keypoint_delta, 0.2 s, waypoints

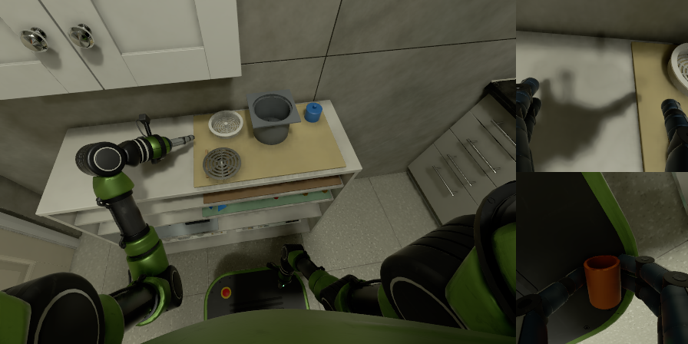R 117 1139 105, 1 100 3, 35 -3 94, 30, tips 0 -23 144, 12 24 146, -12 24 146. L -287 536 434, -10 67 74, 99 0 13, 126, tips 0 75 145, 12 -74 147, -12 -74 147. Camera 1415, 0 86 51, 100 0 0

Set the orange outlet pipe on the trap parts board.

R500497500505500515495501487t500512496i500489497m500491498 L500501500
